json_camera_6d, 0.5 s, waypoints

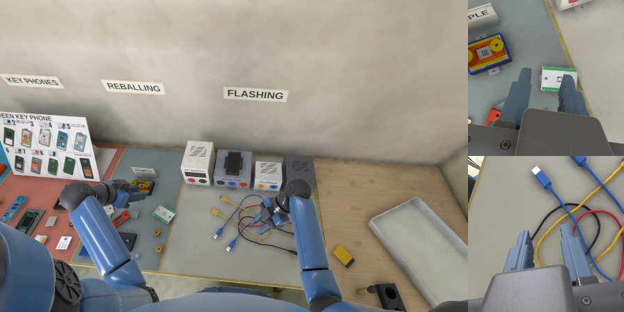R 88 255 801, -49 67 55, -40 -74 54, 33. L -340 132 793, 33 12 94, 81 47 -34, 33. Base. Camera 896, 0 -59 -81
{"right": {"position": [0.088, 0.255, 0.801], "rotation": [-0.774, -0.046, -0.632, -0.399, -0.739, 0.542], "gripper": 0.033}, "left": {"position": [-0.340, 0.132, 0.793], "rotation": [0.481, -0.875, -0.057, 0.814, 0.469, -0.342], "gripper": 0.033}, "base": [0.000, 0.000, 0.000]}

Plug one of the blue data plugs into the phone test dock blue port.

{"right": {"position": [0.010, 0.294, 0.825], "rotation": [-0.521, 0.220, -0.825, -0.785, -0.502, 0.362], "gripper": 0.033}, "left": {"position": [-0.340, 0.132, 0.793], "rotation": [0.480, -0.875, -0.057, 0.814, 0.469, -0.343], "gripper": 0.033}, "base": [0.000, 0.000, 0.000]}
